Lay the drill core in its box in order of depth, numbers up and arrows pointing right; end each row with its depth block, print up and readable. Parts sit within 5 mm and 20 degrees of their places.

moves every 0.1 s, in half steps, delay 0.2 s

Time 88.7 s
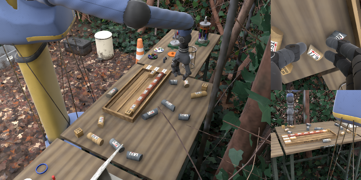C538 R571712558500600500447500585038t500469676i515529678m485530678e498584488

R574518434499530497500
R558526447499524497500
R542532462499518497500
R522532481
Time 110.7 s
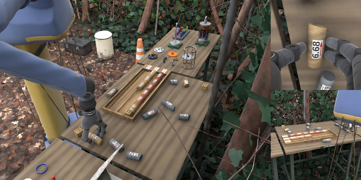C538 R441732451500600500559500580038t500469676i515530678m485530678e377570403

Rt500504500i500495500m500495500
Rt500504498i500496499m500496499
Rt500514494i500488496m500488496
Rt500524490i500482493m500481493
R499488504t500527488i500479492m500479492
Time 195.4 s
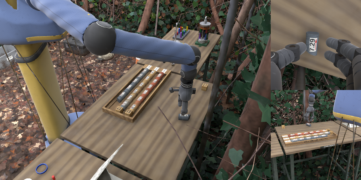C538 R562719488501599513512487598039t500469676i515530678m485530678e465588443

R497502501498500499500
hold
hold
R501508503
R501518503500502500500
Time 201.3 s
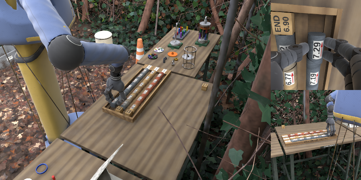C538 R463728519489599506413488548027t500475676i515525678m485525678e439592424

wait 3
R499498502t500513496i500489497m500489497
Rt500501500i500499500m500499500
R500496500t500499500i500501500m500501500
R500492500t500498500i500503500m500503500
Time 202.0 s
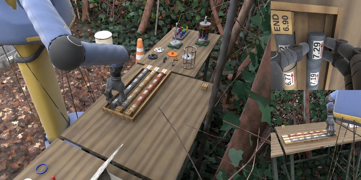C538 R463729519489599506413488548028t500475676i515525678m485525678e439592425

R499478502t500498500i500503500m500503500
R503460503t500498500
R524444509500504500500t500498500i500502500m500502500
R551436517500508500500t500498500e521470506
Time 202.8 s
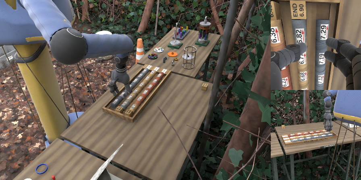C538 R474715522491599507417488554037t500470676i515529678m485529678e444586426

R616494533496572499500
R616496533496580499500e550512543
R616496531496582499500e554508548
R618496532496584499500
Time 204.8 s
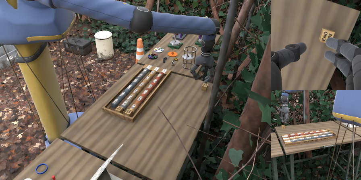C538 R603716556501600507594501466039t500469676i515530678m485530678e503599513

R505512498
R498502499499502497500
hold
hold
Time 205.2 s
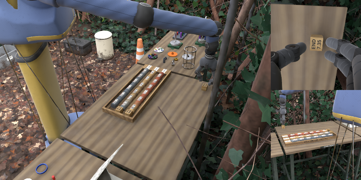C538 R609721557503600506586501450039t500469676i515530678m485530678e505599528

R493494502t500497500i500503500m500503500
R491492501
Rm500502500
hold
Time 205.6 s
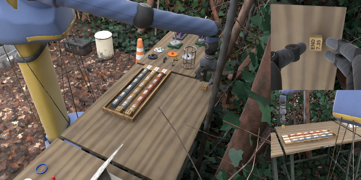C538 R609720557504600506586500449040t500468676i515530678m485531678e505599526

hold
R493508497
R491520495
R491532495
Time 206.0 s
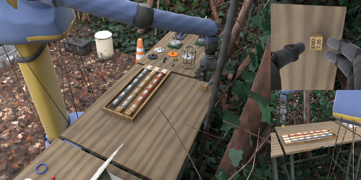C538 R609720557504600506586500449044t500466677i515532678m485532678e505599525

R492538499
R493532502
R495518502
R493506502
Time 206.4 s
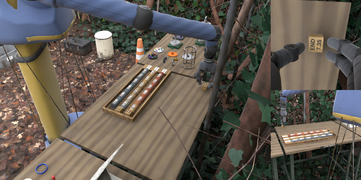C538 R608727555503600506586500449044t500466677i515532678m485532678e504603530

hold
hold
R489494500t500504500i500496500m500496500
R489492500t500512500i500488500m500488500
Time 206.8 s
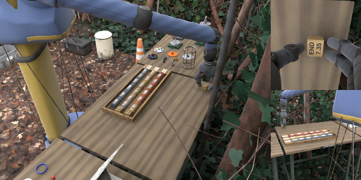C538 R609731556504600506586500449044t500466677i515532678m485532678e504605535

Rt500512500m500488500
Rt500507498i500495498m500494498
Rt500514494i500489496m500489496
Rt500522491i500484494m500483494
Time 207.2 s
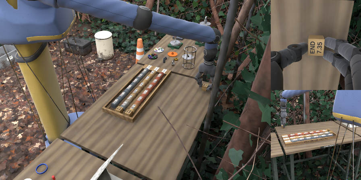C538 R609730555504600506586500449029t500474677i515525679m485525679e504605534

Rt500523490i500482494m500482493
R490492503t500524489i500481493m500480492
R490476503t500525489i500479493m500479492
R489458500m500478492
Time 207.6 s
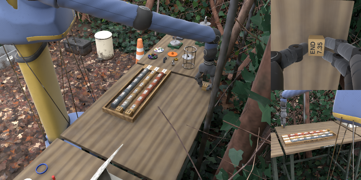C538 R609730555504600506586500449026t500476676i515524677m485524678e504605534

R481432495
R469416492502498501500
R449428487502492501500
R429452484501486503500
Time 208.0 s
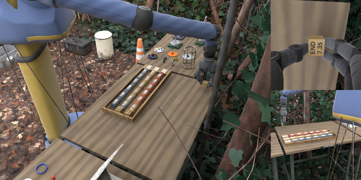C538 R607722555504600505586499449025t500476675i515524678m485524678e503601521

R419466478501478503500
R402474471501464503500
R384484467501446503500e457492394
R377492464499430502500e453486399
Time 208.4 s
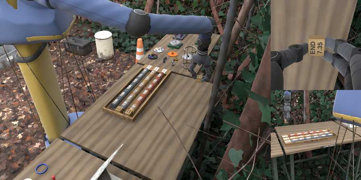C538 R594710551504600506591499459025t500476675i515524678m485524678e498597495

R377496464499420502500e456486413
R376498466500414504500e457482422
R378498467500412504500
R379498465500410504500
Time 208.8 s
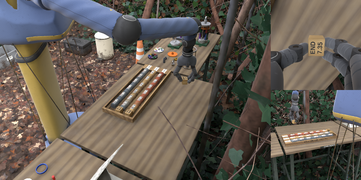C538 R568708543502600506600498506025t500476675i515524678m485524678e486594470

R379500465500412504500
R379500465499412504500e454480440
R376500466499412502500e455478444
R378498467499412502500e452482446
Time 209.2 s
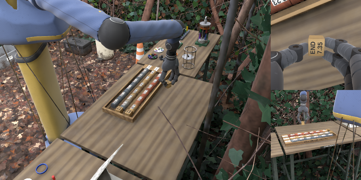C538 R542708535497600505575499566025t500476675i515524678m485524678e475590454

R377498464499410504500e450486447
R377500464499412504500e450486451
R378500467499412504500e449486453
R378500467499412504500e446488452
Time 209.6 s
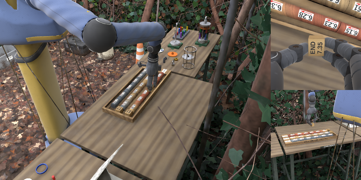C538 R515708527495600501517500598025t500476675i515524678m485524678e464585441

R379500465499414504500
R377502464499416502500
R380506467499424502500
R385514469499438502500e435500458
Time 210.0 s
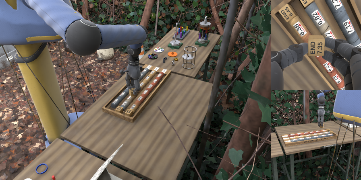C538 R488708519495600496453501588025t500476675i515524678m485524678e452582431

R397522472499452502500
R422528479499468502500
R444534485499482502500
R469532492
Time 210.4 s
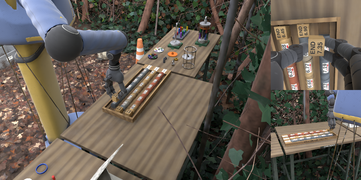C538 R464712511497600494417501556025t500476675i515524678m485524678e438583422

R486526497
R496512500
hold
hold
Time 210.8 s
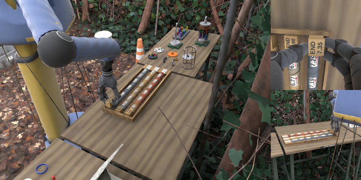C538 R456719509497600494413500549025t500476675i515524678m485524678e434586420

R504504506501502503500
R511512511502504505500
R509510510503504503500
R502506505
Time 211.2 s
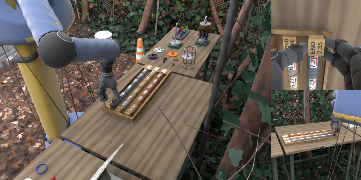C538 R456720509496600494413499549025t500476675i515524678m485524678e434587420

R497512501
R497518501
R497520501
R497516503
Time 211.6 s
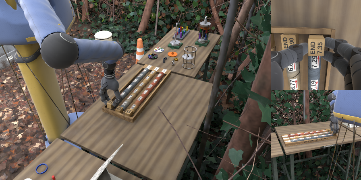C538 R458723510494600496414497551025t500476675i515524678m485524678e435588421

R499510504
R499504502
R499500502
hold
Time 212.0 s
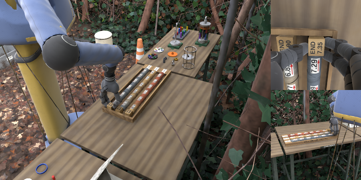C538 R458727510494600496414497551025t500476675i515524678m485524678e436591422

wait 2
R497498501t500513496i500489497m500489497
R497500501t500499500i500499500m500499500
Rt500499500i500501500m500501500
R499496504t500498500i500503500m500503500
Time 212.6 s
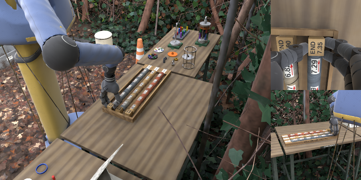C538 R458728510494600496414497551026t500475676i515524678m485524678e435591422

R499492504e502492501
R499490502m500503500
R499482502t500499499
R497472501i500501500
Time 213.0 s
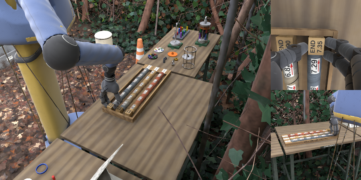C538 R458727510494600496414497551032t500473676i515527678m485527678e436590422

R497454503t500499500m500501500
R497440503t500498501i500502500
R499442502
R499454502
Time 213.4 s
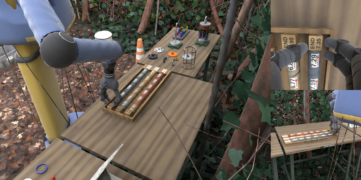C538 R458720510494600496414497551034t500471676i515528678m485528678e435587421

R499472504
hold
hold
hold
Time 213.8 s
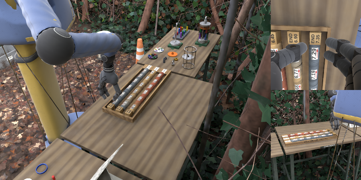C538 R458712510494600496414497551036t500470676i515529678m485528678e433583419

R503484499t500495500i500504500m500505500
R508466495t500487500i500513500m500513500
R516446491501498496500t500479500i500520500m500521500e475466482
R525430486t500478500i500522500m500522500e468456477
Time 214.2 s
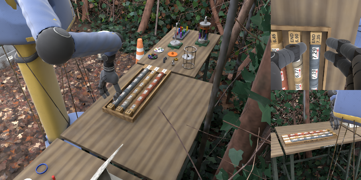C538 R458710510494600496414497551041t500467676i515531678m485531678e433583419

R528416483503498497500e462452477
R530410483504498495500e454454474
R528414483
R527422485501498496500
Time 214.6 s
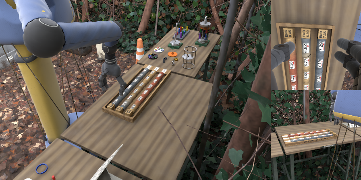C538 R464695506497600498413499549087t500444676i515554678m485554678e428574416

R521442491
R513462494501500498500
R505480498
hold
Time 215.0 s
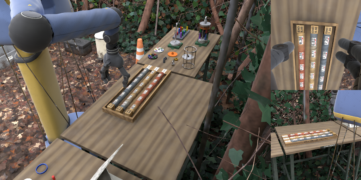C538 R469680503500600500413500549090t500443676i515555678m485555678e421567412

hold
hold
hold
hold
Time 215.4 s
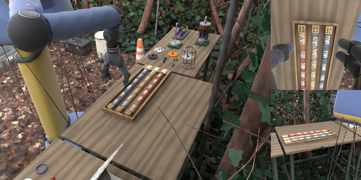C538 R470679502500600500413500549090t500443676i515555678m485555678e420567412

hold
hold
hold
hold
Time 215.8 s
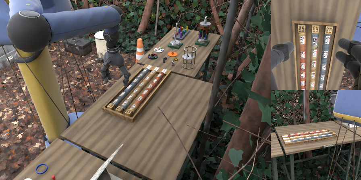C538 R470679502500600500413500549090t500443676i515555678m485555678e420567412

done
